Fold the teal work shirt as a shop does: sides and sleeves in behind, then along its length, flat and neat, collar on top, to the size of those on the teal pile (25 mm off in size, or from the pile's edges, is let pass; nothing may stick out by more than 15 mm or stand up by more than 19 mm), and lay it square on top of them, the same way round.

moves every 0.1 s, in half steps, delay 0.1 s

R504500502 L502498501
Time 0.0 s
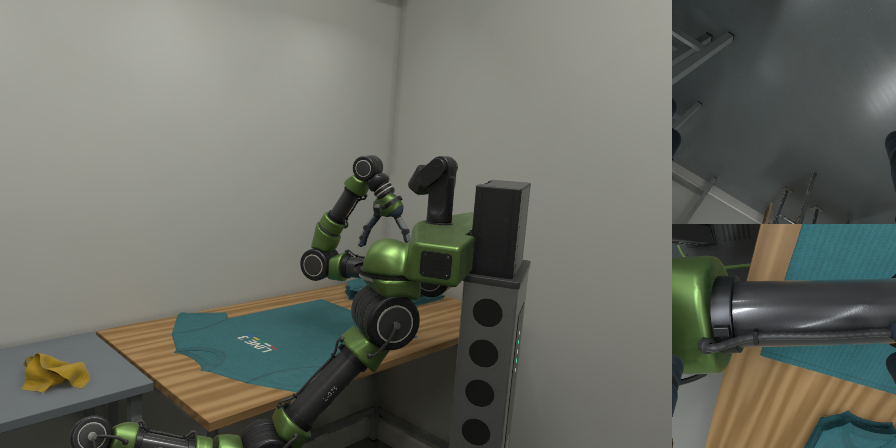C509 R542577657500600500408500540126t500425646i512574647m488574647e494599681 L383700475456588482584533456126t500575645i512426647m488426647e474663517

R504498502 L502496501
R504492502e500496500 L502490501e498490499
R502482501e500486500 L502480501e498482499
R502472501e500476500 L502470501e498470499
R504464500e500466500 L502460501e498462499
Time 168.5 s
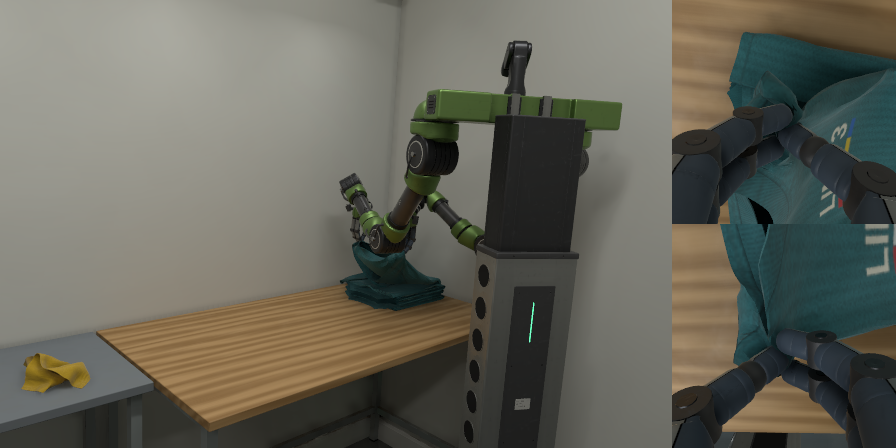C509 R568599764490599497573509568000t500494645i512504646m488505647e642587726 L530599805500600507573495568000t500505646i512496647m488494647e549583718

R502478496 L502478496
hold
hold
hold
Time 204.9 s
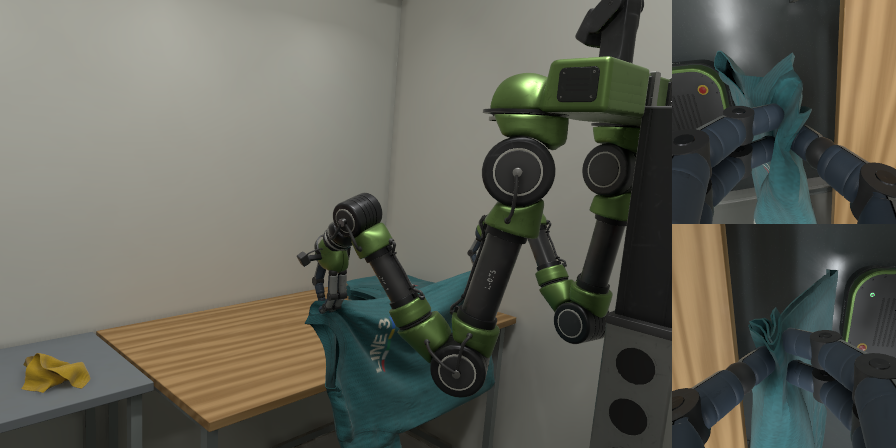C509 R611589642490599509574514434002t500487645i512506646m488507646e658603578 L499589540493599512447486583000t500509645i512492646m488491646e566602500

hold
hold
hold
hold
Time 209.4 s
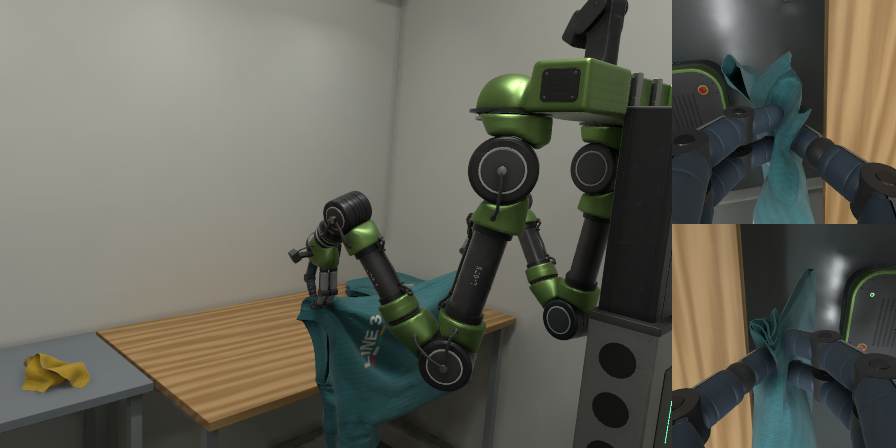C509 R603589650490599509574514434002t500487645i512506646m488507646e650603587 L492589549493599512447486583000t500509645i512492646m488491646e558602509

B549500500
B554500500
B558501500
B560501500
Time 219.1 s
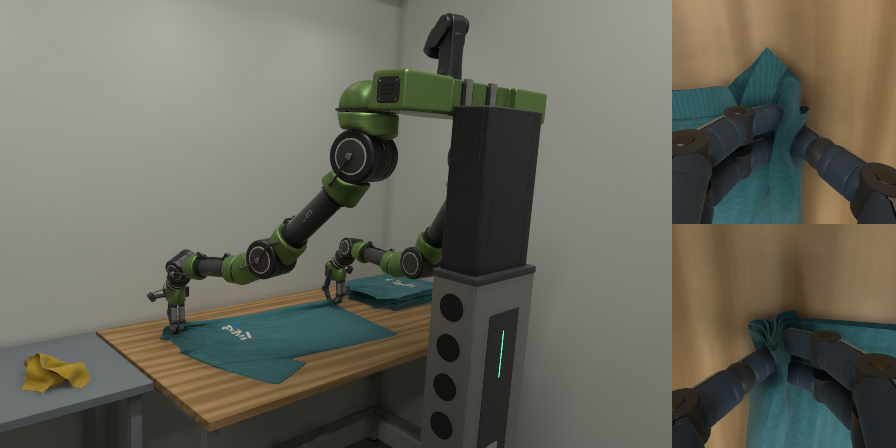C509 R505653756496600503573505432002t500487645i512506646m488507646e573592673 L383653663497600505447495584000t500509645i512492646m488491646e464577599

hold
hold
R500500500t500527484i500480489m500480489 L500498500t500474483i500520489m500520489
R499500502t500509494i500499496m500498496 L499498502t500494495i500501497m500502497
R498500504t500485500i500520500m500520500 L498498504t500520500i500480500m500480500
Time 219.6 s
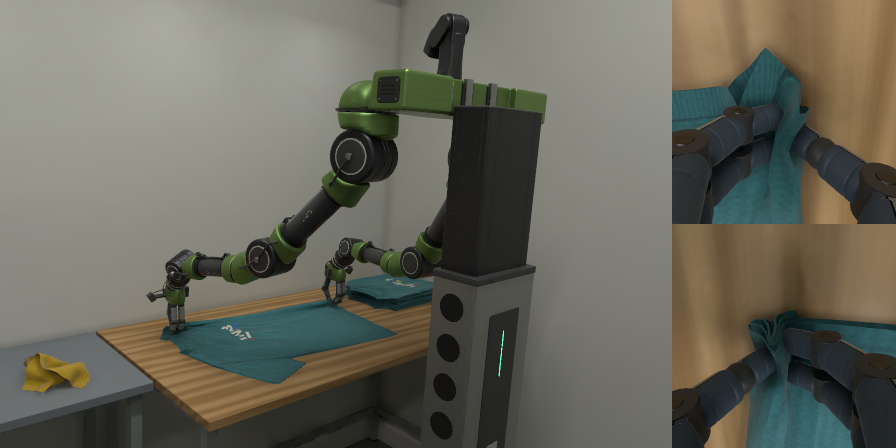C509 R505654757496600504573505432003t500487645i512507646m488507646e572592674 L383654664497600505447494584001t500509645i512491646m488491646e464577599

R496498505502498501500t500477501i500526501m500526501 L498498505501500503500t500529501i500473501m500473501
R496498505t500473501i500529501m500530501 L497498507t500533501i500471501m500470501
R496498505t500485500i500516500m500517500 L497498507t500517500i500484500m500484500
R496498505t500495500i500506500m500507500 L498498505502500501500t500506500
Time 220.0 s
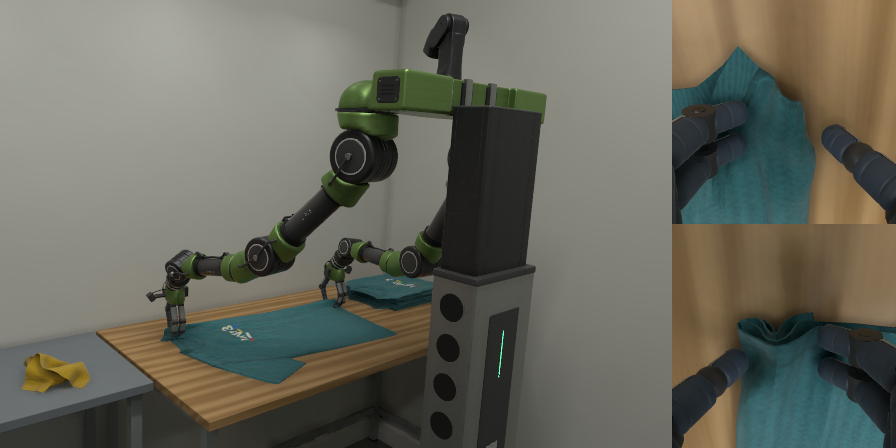C509 R504654758496600504574506433055t500463645i512535647m488535646e572592674 L382654665497600505447494584058t500539645i512464647m488463646e463576600

R496498505 L498498505504500502500t500499500i500499500
R496498505501500503500m500499500 L498498505m500501500
R496498505 L498498505
R496498505m500499500 L498496505
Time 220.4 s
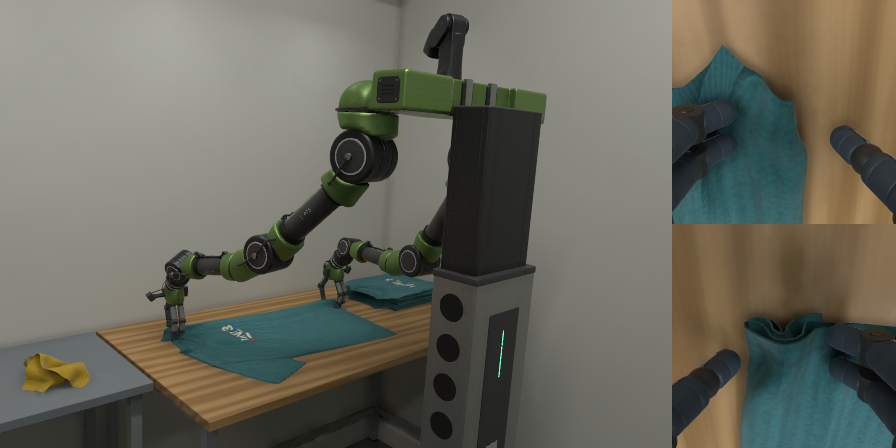C509 R503654758495600504574506433055t500463645i512535647m488536646e571591675 L381654666496600507447492584058t500538645i512463646m488463646e462575601

R498498505 L498496505502500501500
R498498505 L498496505504500502500
R496498505502498501500 L498498505
R496498505 L498498505
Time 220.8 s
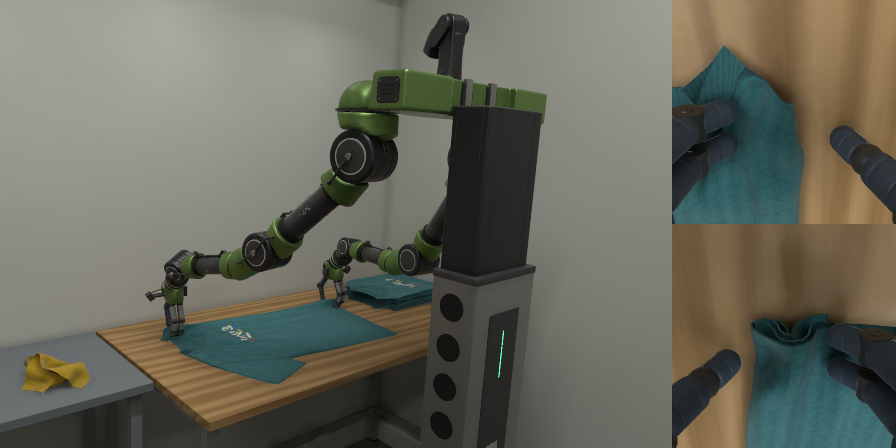C509 R502654759495600505574507433055t500463645i512535647m488535646e571590676 L380654667496600508447491584058t500538645i512463646m488463646e461574601

R496498505 L498496505501500503500
R496498505 L499496506501500503500
R496498505 L499498506503500503500
R496498505501500503500 L498498505
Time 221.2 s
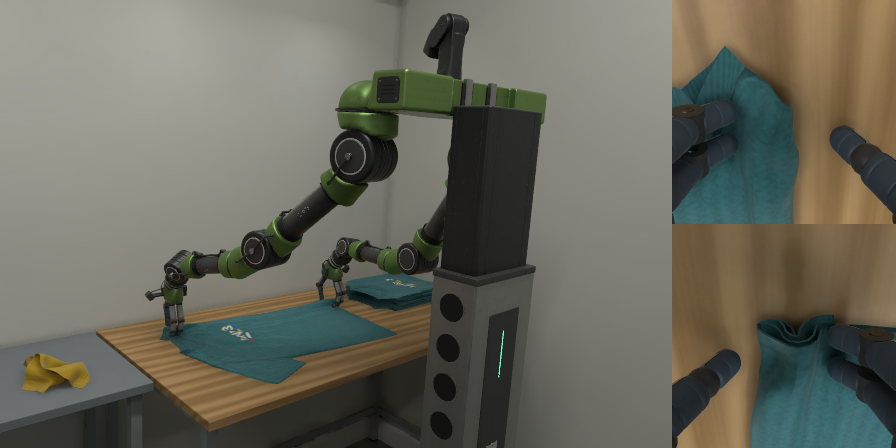C509 R502654760495600505574507434055t500463645i512535647m488535646e570590677 L379654668494599508447490584058t500538645i512463646m488463646e460573602

R496498505 L498498505
R498498505 L498496504502500501500
R498498505 L498496504502500501500
R498496504 L501492503
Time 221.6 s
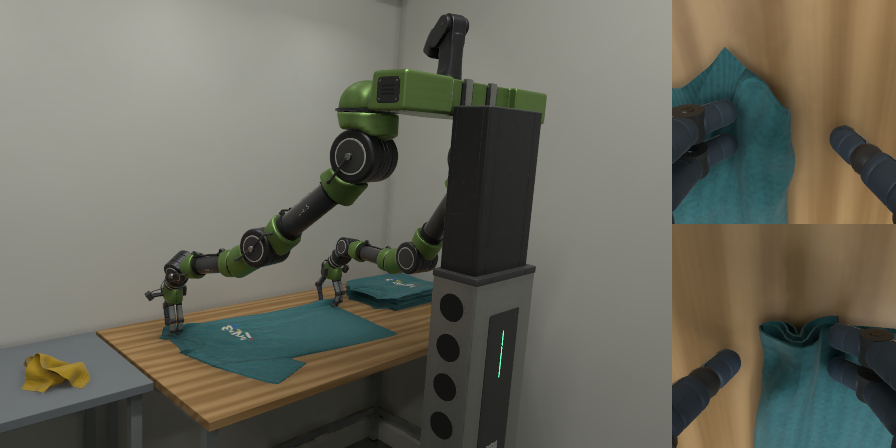C509 R501654761494600505574508434055t500463645i512535647m488535646e569589678 L379654669494599510447489584058t500538645i512463646m488463646e459571603

R499490502 L502488501
R501482498 L503482499
R501474498 L503474499
R502468496 L503466497
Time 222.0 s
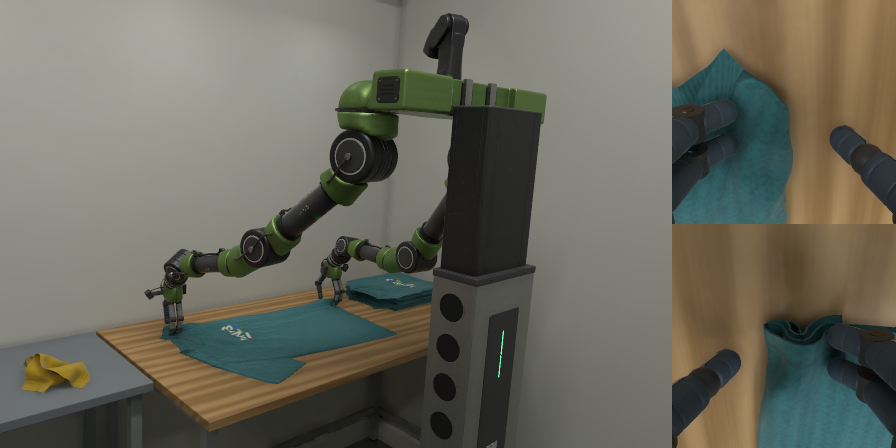C509 R501652762494600505574508434055t500463645i512535647m488535646e569589678 L378652670494599510447488584058t500538645i512463646m488463646e460572603

R501462498 L503460497
R503462499 L503460497
R503464499 L503464497
R503472499 L503470499
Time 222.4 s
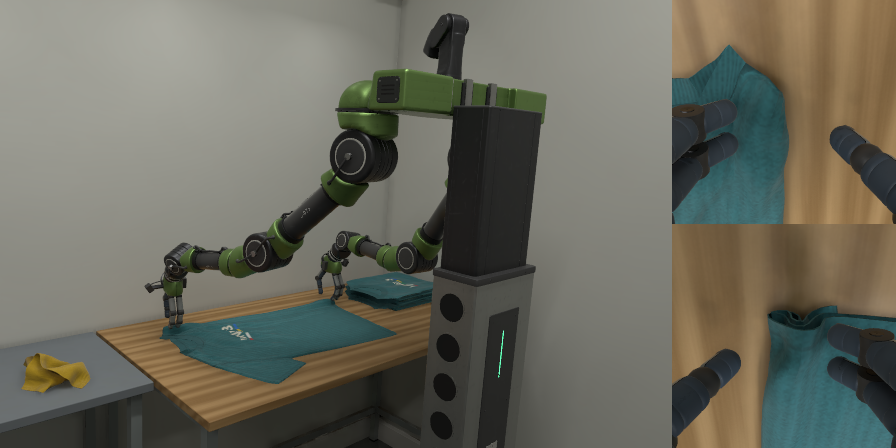C509 R501646762494600505574508434055t500463645i512535647m488535646e570589677 L379646670493599510447488584058t500538645i512463646m488463646e462575601

R503478499 L503478499
R503486499
L503492499
hold
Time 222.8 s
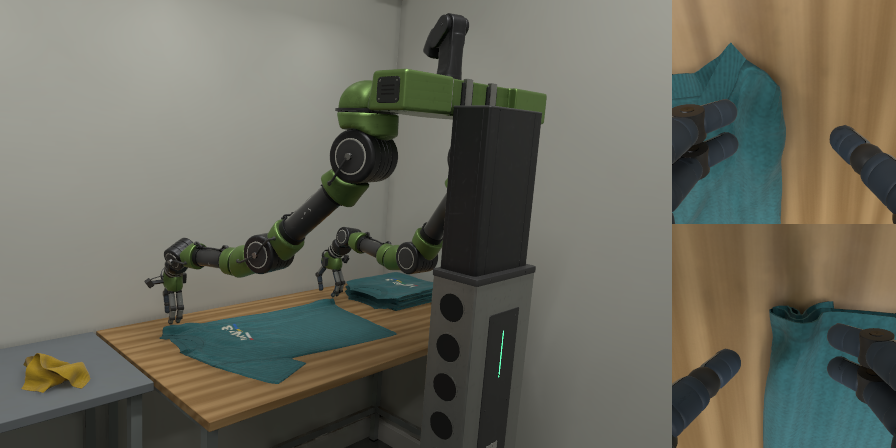C509 R501644762494600505574508434055t500463645i512535647m488535646e570589677 L379644670494599510447488584058t500538645i512463646m488463646e462575601

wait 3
R501498498
hold
hold
R503494493 L504494495t500498500i500502500m500501500
R507490490 L509490491t500493499i500506500m500505500
R514484484 L513484486t500497500i500502500m500502500
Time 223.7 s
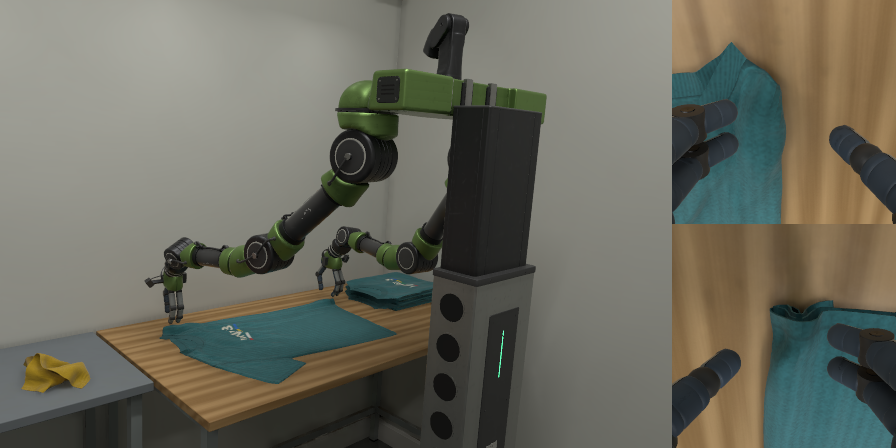C509 R501643761494600506574508434055t500463645i512535647m488535646e570590677 L379643669494599510447488584052t500535645i512465647m488465646e463576601

R519480478 L518478480498500499500t500492499i500507499m500507499
R526474472 L523472473t500502500i500499500m500499500
R531470466498500499500 L528468467496500498500
R537468457 L533466460496500498500t500504501
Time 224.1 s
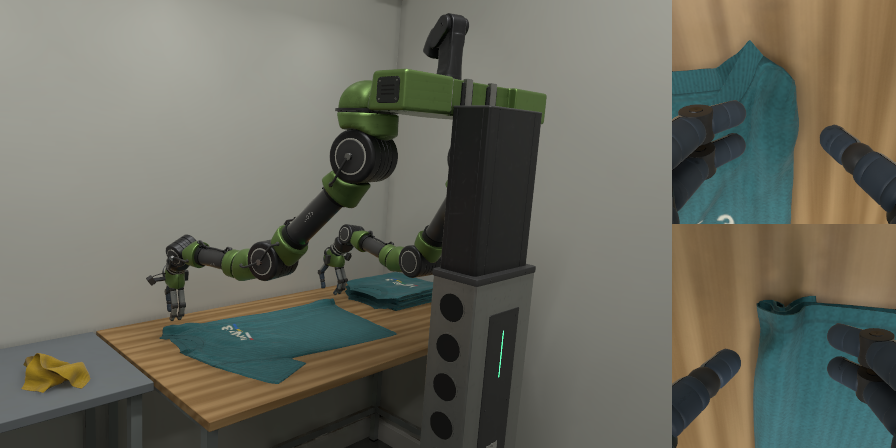C509 R504640758494600506574508434055t500463645i512535647m488535646e573592673 L382640666494599509447489584050t500534645i512467646m488467646e467580598

R542470451 L540468455497500497500
R545476444497500497500 L546476448497500497500
R549482441 L547482445497500497500
R550488437 L549488441495500498500
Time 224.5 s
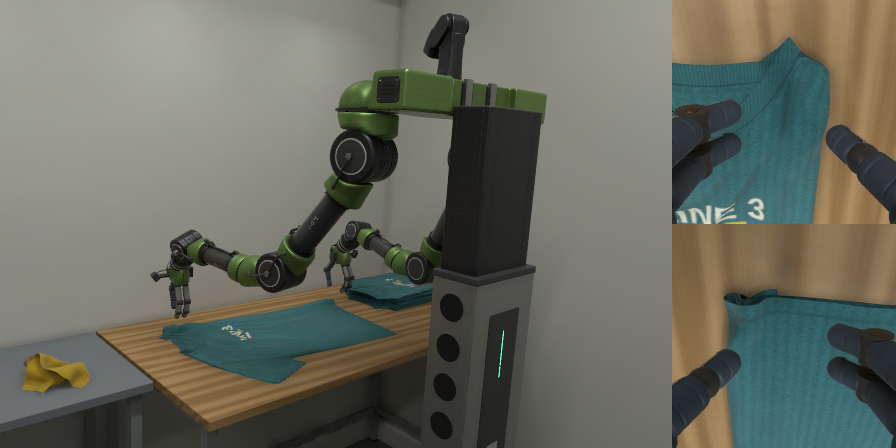C509 R510636750495600505574507434055t500463645i512535647m488535646e578596667 L388636659495600508447491584053t500536646i512465646m488465646e473587592

R553492436 L549490441
R556494435497500497500 L551492440495500498500
R556496435 L552494438
R556496435 L552496438495500496500
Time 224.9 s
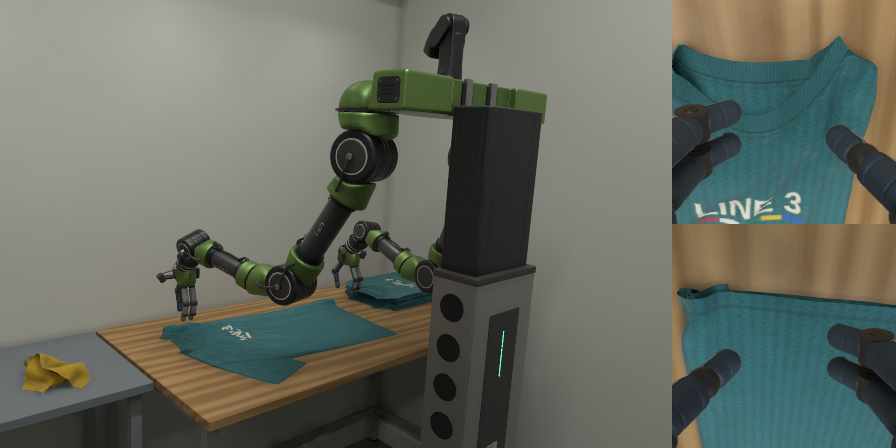C509 R518635740496600504574506434055t500463645i512535647m488535646e584600658 L395635649496600505447493584053t500536646i512465646m488465646e480592587

R554496434 L552496438
R554498434497502497500 L551498440495500496500
R553500436 L551500440
R552506438495502496500 L551506442495500498500
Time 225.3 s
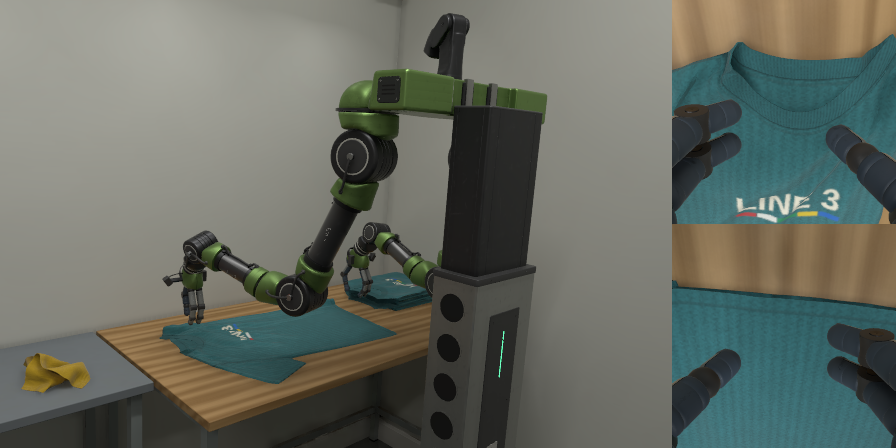C509 R526635730497600503574504433055t500463645i512535647m488535646e591602649 L403635640498600503446496584053t500536646i512465646m488465646e487596581

R549512441 L547512445
R546518446497500497500 L545518450495500498500
R541522453497500497500 L540522456
R533524460 L534524465497500497500
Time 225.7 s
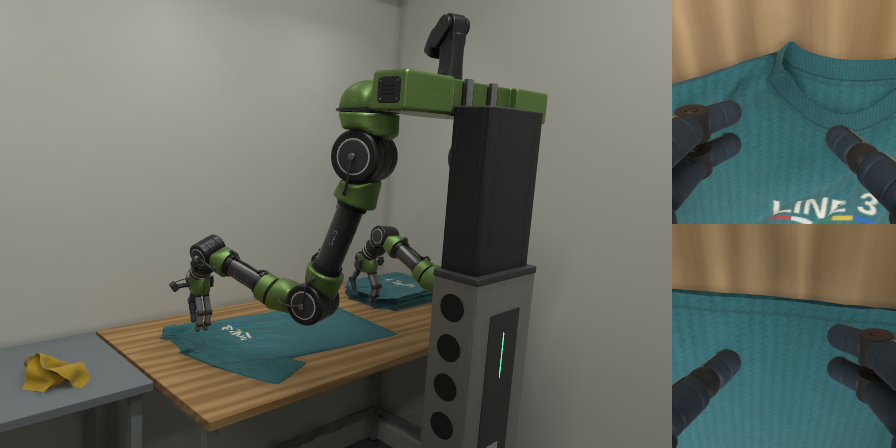C509 R533637721499600501574502433055t500463645i512535647m488535646e597603641 L410637632499600501446498584053t500536646i512465646m488465646e494599576

R528522467 L527522470
R522518475498502499500 L520518476
R517512481 L515512482498500499500
R509508489498500499500 L509506489
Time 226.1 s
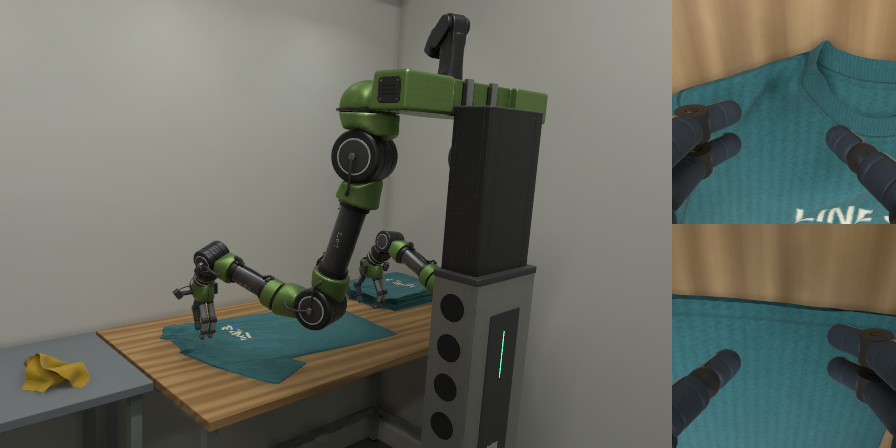C509 R537640717500600500574501432055t500463645i512535647m488535646e600603637 L413640628500600500446500584053t500536646i512465646m488465646e498601574

R505504494
L503500497
hold
hold
R502502496 L505500498
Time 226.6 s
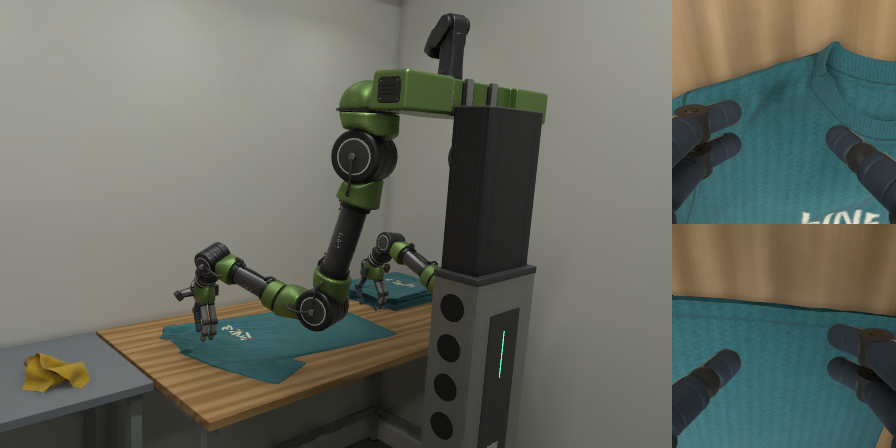C509 R537641716500600500574500433055t500463645i512535647m488535646e601603636 L414641627500600500446500584053t500536646i512465646m488465646e499601573

R502504496 L506502496
R500508496 L509506495
R499510493500502500500 L512510492
R497516492 L515514491500502500500
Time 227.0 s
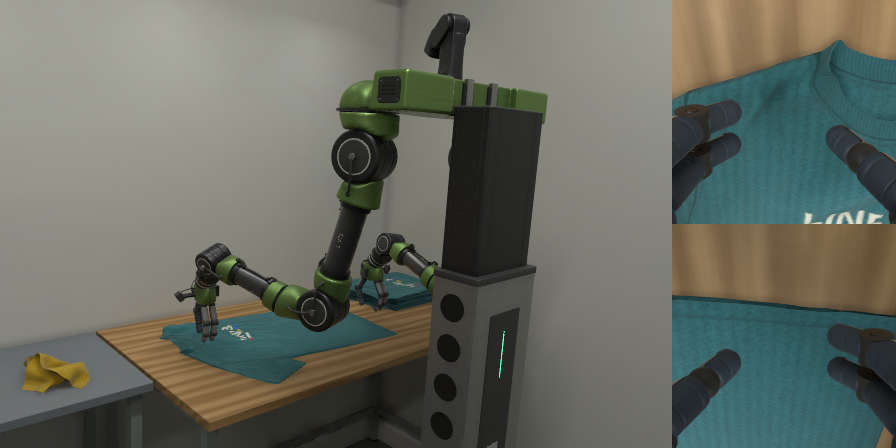C509 R537642716500600500574500432055t500463645i512535647m488535646e601603636 L415642627500600500446500584053t500536646i512465646m488465646e500601573

R498520490 L517518488
R498524490 L517522488
R498528490 L518526489500504500500
R498530490 L516530490
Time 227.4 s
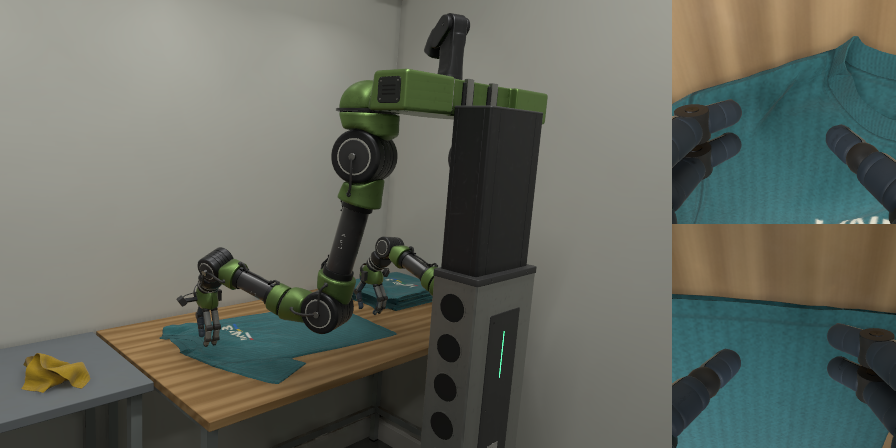C509 R537645714500600500573500432055t500463645i512535647m488535646e602603635 L417645625500600500447500585053t500536646i512465646m488465646e502602571

R499532493 L513530491
R498532495 L510532492
R500532496 L510532493
R500530496 L509532495
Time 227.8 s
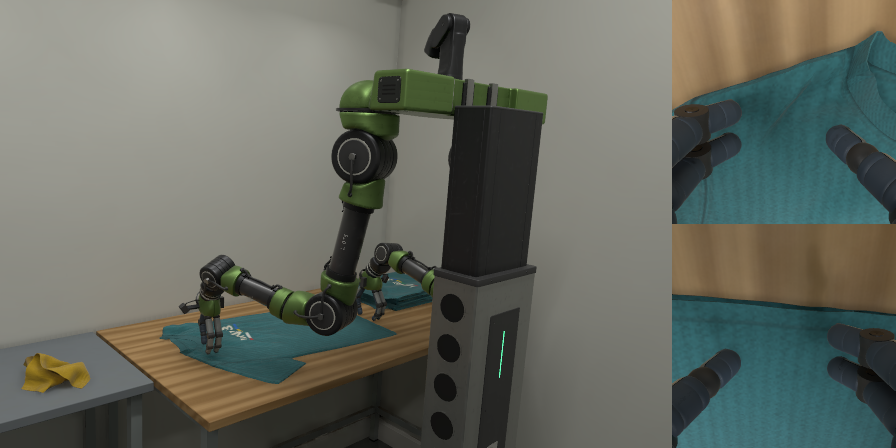C509 R536650713500600500573500432055t500463645i512535647m488535646e602603634 L419650624500600500448500586053t500536646i512465646m488465646e504602570

R502528496 L506530496
R501526498 L504526495502502501500
R501520498 L503522497
R501516498 L503518499
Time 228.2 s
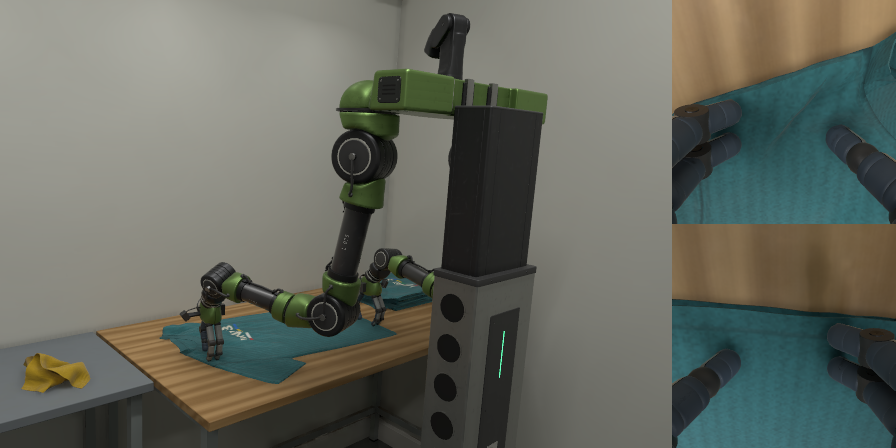C509 R536655713500600500573500432055t500463645i512535647m488535646e603603634 L419654623500600500449500586053t500536646i512465646m488465646e505602569

R501510498 L503512499500500500500
hold
R501506498 L501506498
R501506498500502500500 Lt500501500
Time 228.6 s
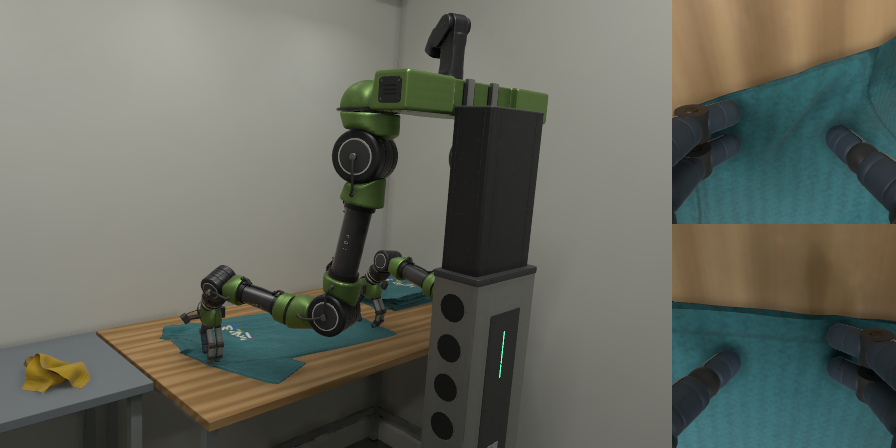C509 R536655713500600500573500432055t500463645i512535646m488535646e603603634 L419655623500600500449500586053t500536646i512465646m488465646e505602569

Rt500501500
hold
Lm500499501
Rt500504500i500496500m500496500 Lt500496500i500504501m500504501
R500506500t500505500i500495500m500495500 L500506500t500495500i500505500
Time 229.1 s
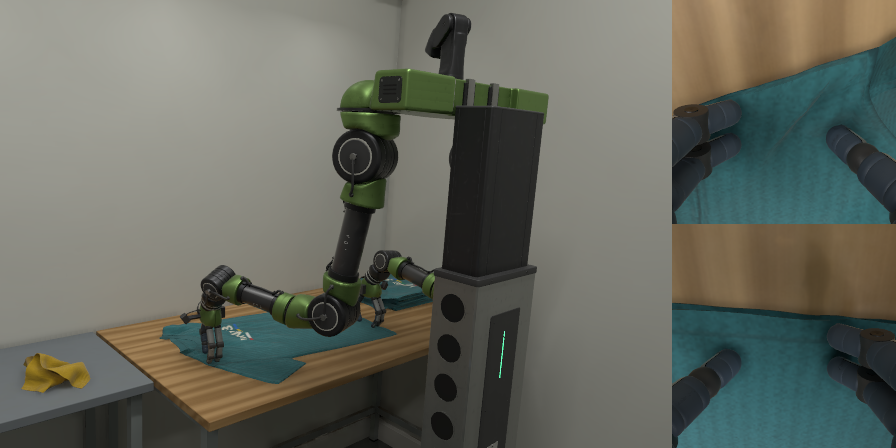C509 R536655713500600500573499431052t500465645i512535646m488534646e602603634 L419655623500600500449500586052t500535646i512466647m488466647e505602570

R497506501t500505500 L498506504m500505500
R496506505t500505500i500495500m500495500 L498508505t500495500i500505500m500505500
R493506506t500505500i500495500 L497508507t500495500i500505500m500505500
R493506506t500505500m500496500 L498506505t500495500m500505500
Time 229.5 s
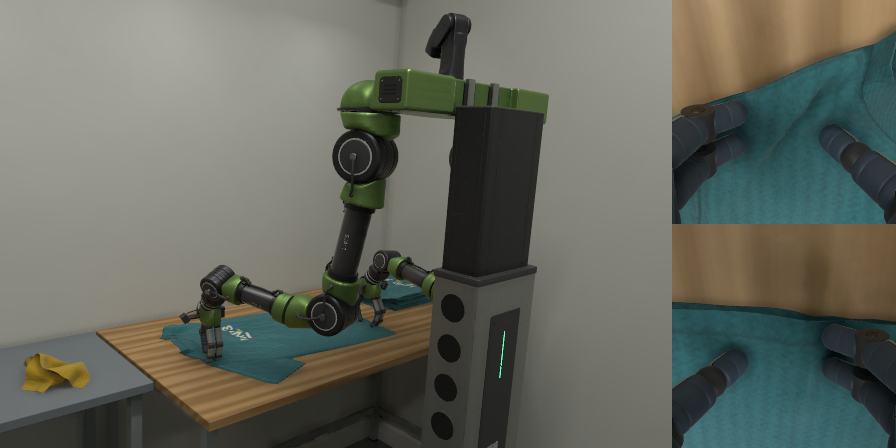C509 R536655714500600500573499431044t500470646i512531646m488531646e602603635 L419655624500600500449500586043t500530645i512470646m488469647e505602570

R494506504t500505500i500496500m500496500 L498508505t500495500i500505500m500505500
R494506504t500505500i500496500m500496500 L498508505t500495500i500505500m500505500
R496506505t500505500i500496500m500496500 L499506506t500495500m500505500
R496506505t500505500i500496501m500496501 L499506506t500495500i500504500m500505500
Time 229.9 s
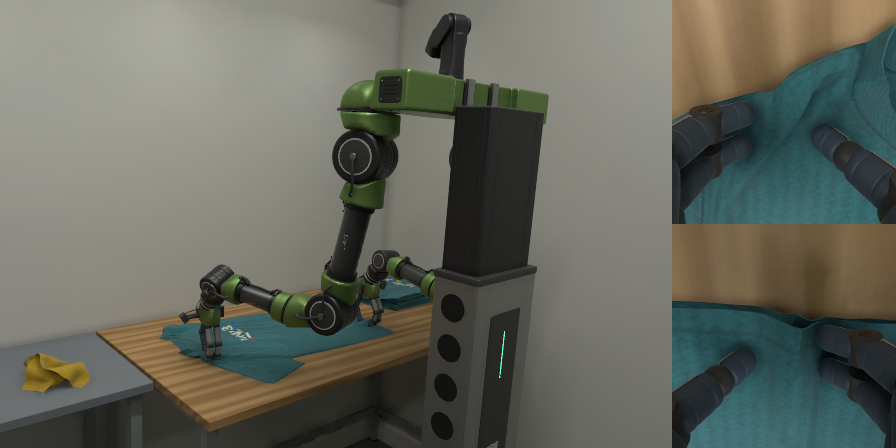C509 R535656714500600500573500431036t500475645i512528646m488528646e601603636 L418655625500600500449500586034t500525645i512475646m488473646e504602571

R496506505t500505500i500496501m500496501 L499506506t500495500i500504500m500505500
R496506505t500505500i500496500m500496500 L497506507t500495500i500504500m500505500
R494508504t500505500i500495500m500495500 L497506507t500495500i500504500
R493508506t500505500i500495500m500495500 L497506507t500495500i500504500m500504500
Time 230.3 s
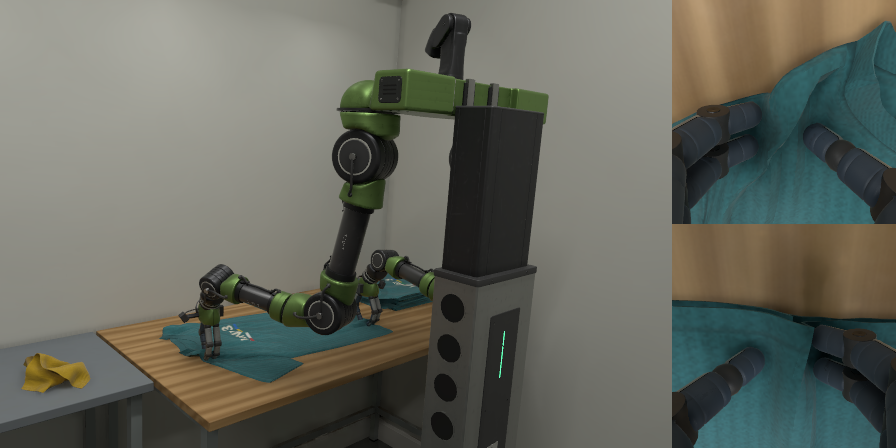C509 R534655715500600500573500431026t500481645i512523646m488524646e600603636 L417655626500600500449500586023t500519645i512479646m488478646e503602571

R493506506t500505500 L499506506t500496500i500504500m500504500
R496506505t500505500i500496500m500496500 L499506506t500496500i500504500m500504500
R496506505t500505500i500496500m500496500 L499506506t500496500i500504500m500504500
R496506505t500505500i500496500m500496500 L498506505t500496501i500504501m500504501
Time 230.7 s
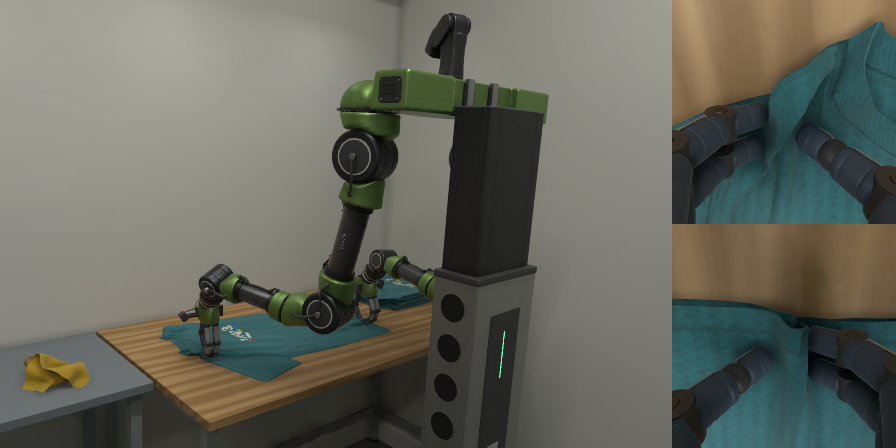C509 R533655716500600500573500431018t500486645i512520646m488521646e600603637 L417655627500600500449500586015t500515645i512483646m488481646e502602572

R496506505t500505500i500496500m500496500 L498506505t500496501i500504501m500504501
R496506505t500505500m500496500 L498506505t500496500i500504500m500504500
R496506505t500505500i500496501m500496501 L499508506t500495500i500505500m500505500
Rt500505500m500496501 Lt500495500i500506500m500506500
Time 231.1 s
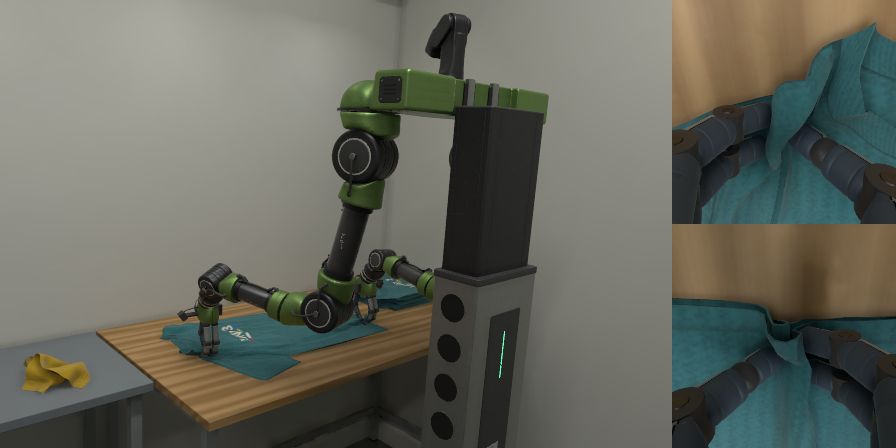C509 R532655717500600500573500431009t500491646i512516646m488518646e599603638 L416655628500600500449500586007t500510645i512487647m488484647e501601572

Rt500505500i500496500m500496500 Lt500495500
R500508500t500505500i500495500m500495500 Lt500495500i500506500m500506500
Rt500506500i500495500m500494500 Lt500500499i500507499m500506499
Rt500501499i500495500 Lt500500499i500502499m500504499
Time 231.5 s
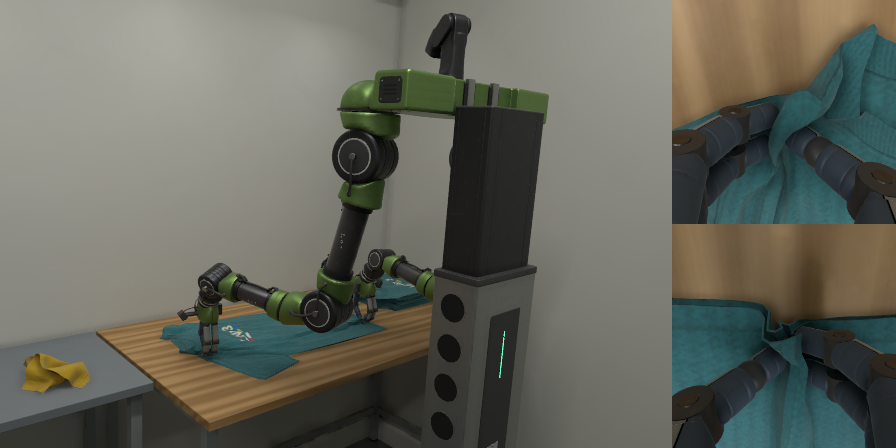C509 R532655717500600500573500431003t500494646i512514647m488515647e599603639 L416655629500600500449500586003t500508646i512489648m488487648e501601572

Ri500494500m500494500 Lt500486493i500511495m500511495
Rt500504498i500498499m500497499 Lt500474486i500519490m500519491
Rt500516493i500490496m500490496 Lt500467479i500526486m500525487
Rt500527485i500482491m500481491
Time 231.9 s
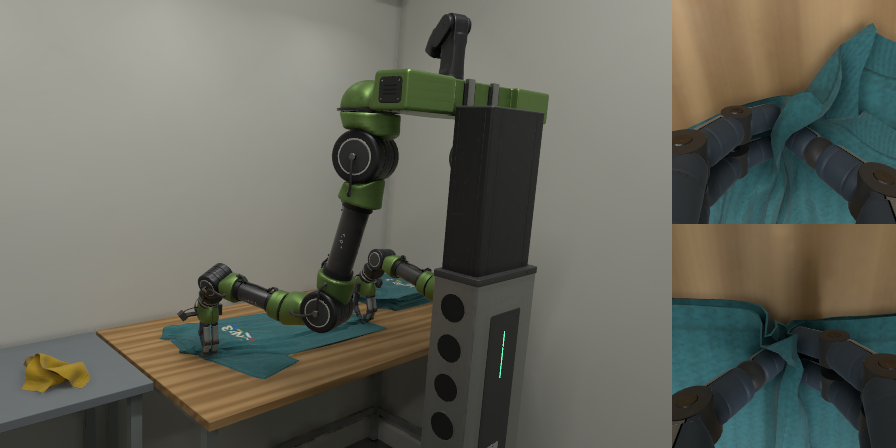C509 R532655717500600500573500431001t500494646i512512647m488512647e599603639 L416655629500600500449500586001t500507645i512490647m488489646e501601572

Rt500533478i500475487m500475487
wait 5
L503506499
R501504498 L503504499
R500500500 L500500500
R499494502500498500500 L500494500
R498486504 L499486502
R498478505502498501500 L497478503
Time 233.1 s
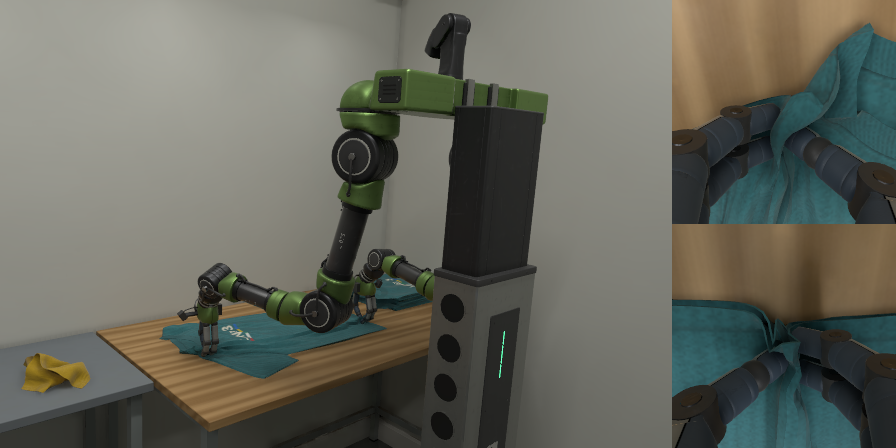C509 R531655718500600500573499432000t500496646i512512646m488512646e598604639 L416655629500600500449500586000t500507645i512490647m488489646e501601573

R497470507 L496470505502500501500
R495464511 L493464506502498501500
R494460513502498501500 L492460507
R490456517 L491456509502498501500
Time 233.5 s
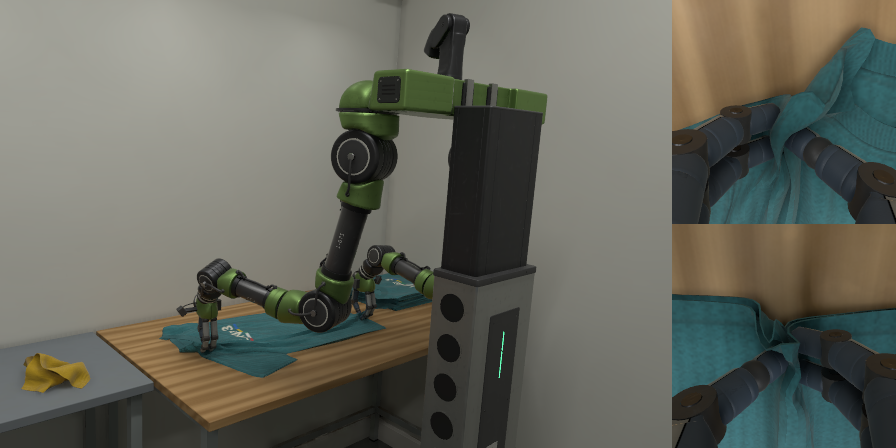C509 R531651719500600500573500432000t500496646i512512646m488512646e597603640 L415651630500600501449499586000t500507645i512490647m488489646e500601573

R489452519501498503500 L488452512
R487450523501498503500 L485448513502498501500
R486448526501496503500 L484446515502498501500
R482446529503496503500 L481446518504498502500
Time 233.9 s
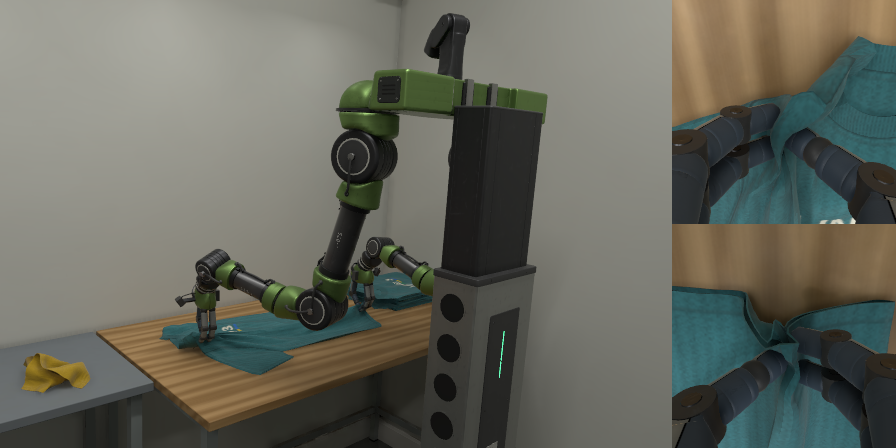C509 R529644722499600501574501433000t500496646i512512646m488512646e595603644 L413644632500600501448499585000t500507645i512490647m488490646e497600575

R480446535 L480448520505498502500
R476448538503498503500 L477448522
R475450539505498504500 L476448524505498504500
R475452541 L475450526
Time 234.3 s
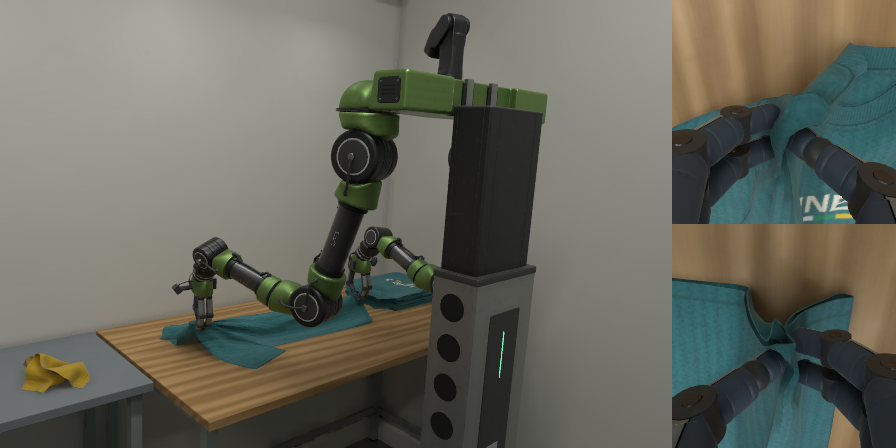C509 R525636728497600502575504434000t500496646i512512646m488512646e591602649 L410636635499600504447496585000t500507645i512490647m488490646e493599577

R474452543505498504500 L474450528505498504500
R474452543 L474452528
R472452542505500504500 L474452528505498502500
R472452542 L472452527505498502500
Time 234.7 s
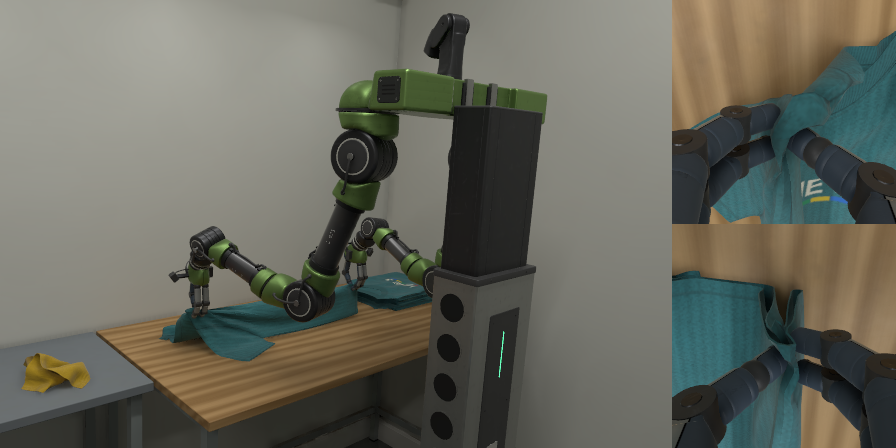C509 R521628734496600504576506435000t500496646i512512646m488512646e586601656 L405628640497600505446494584000t500507645i512490647m488490646e488597580

R470452541503500503500 L472452529
R470452541503500503500 L473454530505498504500
R469452543502500505500 L473454531
R469454543504500506500 L473454531503498503500
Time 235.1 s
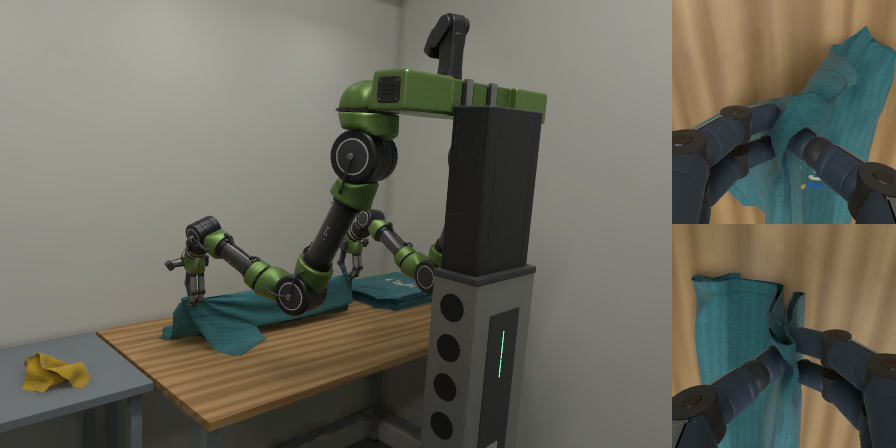C509 R516621741494600506576508435000t500496646i512512646m488512646e581598663 L401621644495600508445491583000t500507645i512490647m488490646e483594584

R469456543 L470454532503498503500
R469458543 L469456534504498502500
R469458545503500503500 L469458534505498502500
R467460544505500504500 L469458534505498502500
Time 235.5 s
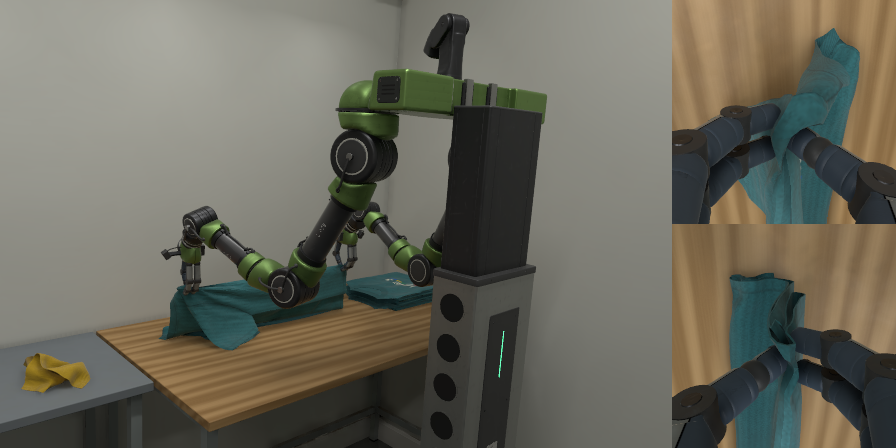C509 R510614749491599507575511435000t500496646i512512646m488512646e576595670 L395614650494599510445489583000t500507645i512490647m488490646e478591588

R466462546 L469462534505498504500
R464464545505500504500 L468462536
R464464545 L467466538503498503500
R464466545503500503500 L467466538504498502500
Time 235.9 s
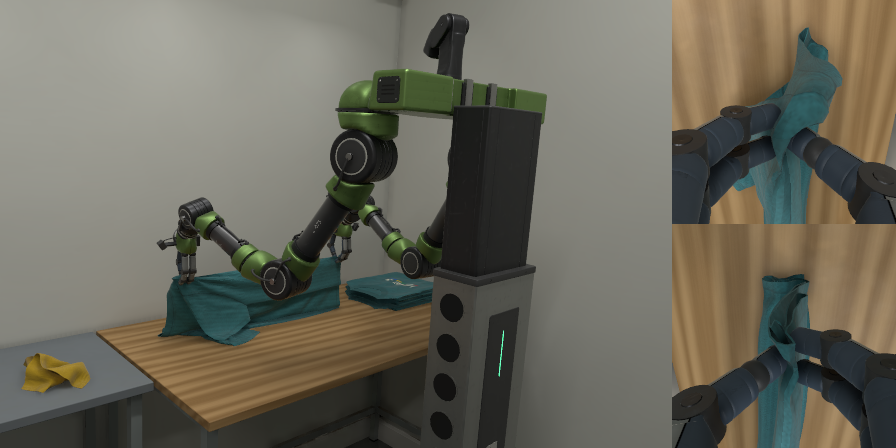C509 R505609755490599509575514435000t500496646i512512646m488512646e571591676 L391609655493599511444486582000t500507645i512490647m488490646e473587592

R464468545503500503500 L466468537505498502500
R461470546503500503500 L465468539
R461470546505500504500 L465470539505498504500
R461472548 L464472541
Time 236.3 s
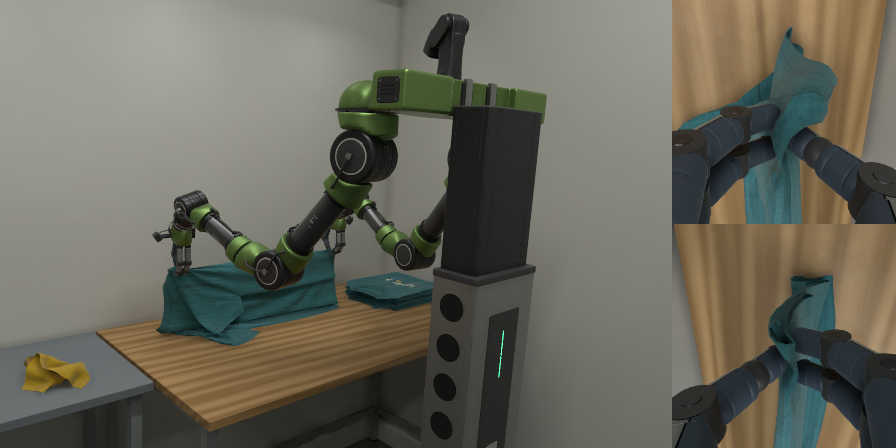C509 R499605763488599510575515436000t500496646i512512646m488512646e566585682 L385605662492599513444484581000t500507645i512490647m488490646e468582596

R461474546503500503500 L465474539503498503500
R461476546503500503500 L465476539503500503500
R465478543503500503500 L466478535503500503500
R467480540 L469480534503500503500
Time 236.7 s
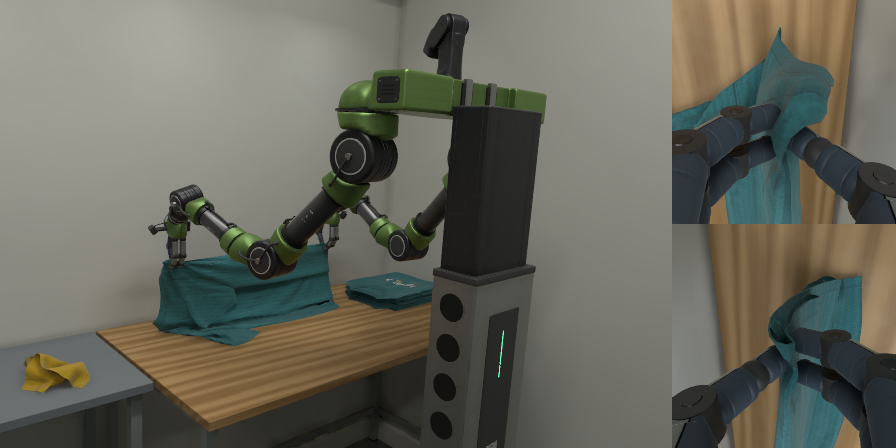C509 R493601770487598511575517436000t500496646i512512646m488512646e562579688 L380601668490598515443482580000t500507645i512490647m488490646e463576600

R471482535503500503500 L473482531504498502500
R473484530 L477484527504498502500
R477486527503500503500 L478486523
R481490522 L483488519503500503500
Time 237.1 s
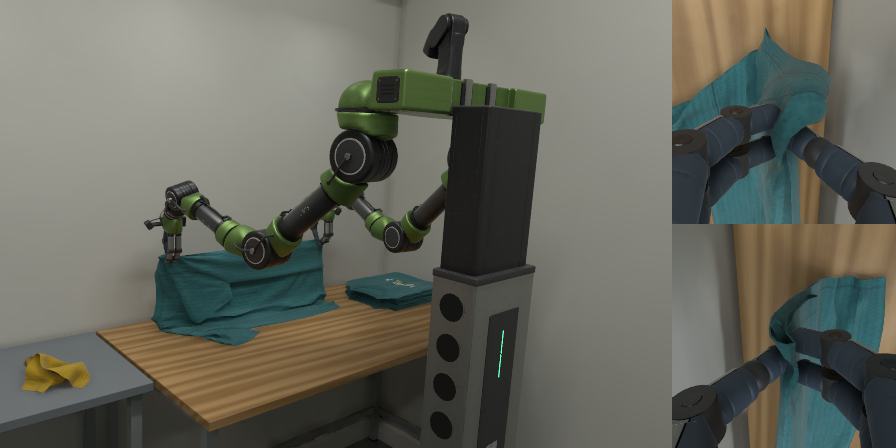C509 R488599776485598512574519436000t500496646i512512646m488512646e558574692 L375599673489598516443481580000t500507645i512490647m488490646e460571603

R485490519 L484490517
R489492515502500501500 L488492512
R493494510 L491492509
hold
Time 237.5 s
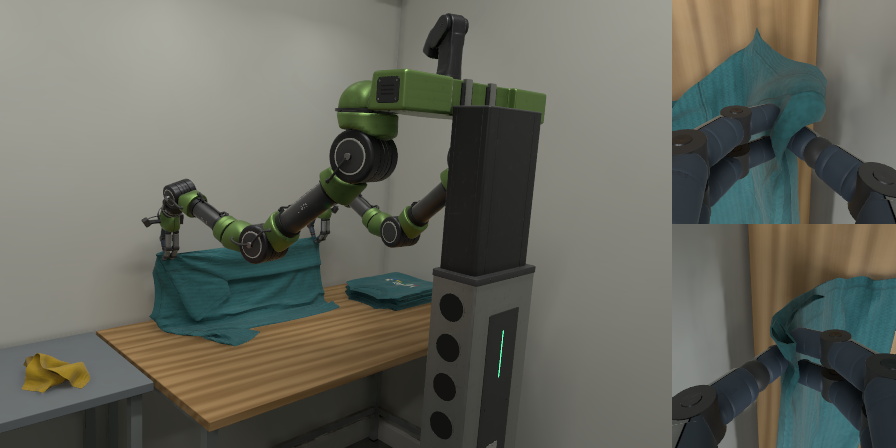C509 R485598779485598513574520436000t500496646i512512646m488512646e557571694 L373598676488598517443480580000t500507645i512490647m488490646e458569605

R499498502502500501500
L501498498
hold
R503498499
hold
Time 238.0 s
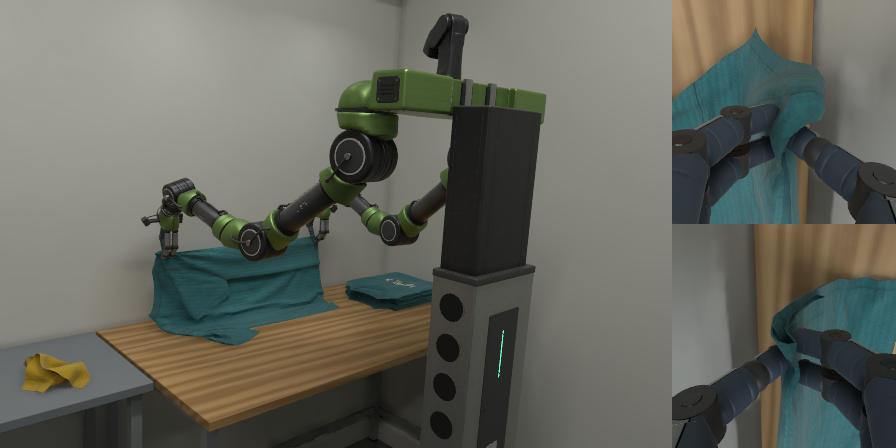C509 R484598780484598514574521436000t500496646i512512646m488512646e557571694 L372597677488598517443479580000t500507645i512490647m488490646e458568605

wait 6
R502498501 L500498500
R498498504 L497498503502500501500
R494498508502500501500 L492500507
R491500511501500503500 L491500511504500502500
R489504515503500503500 L488502512
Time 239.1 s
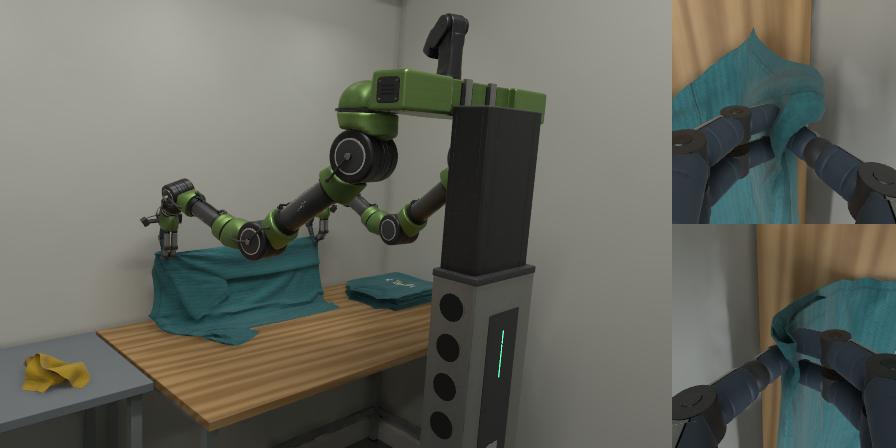C509 R483598781484598514574521436000t500496646i512512646m488512646e556570695 L371598678488598518443479580000t500507645i512490647m488490646e457567606

R488508517503500503500 L487506514503500503500
R488514517503500503500 L487512514503500503500
R489518515503500503500 L488520512
R491528509 L491526509
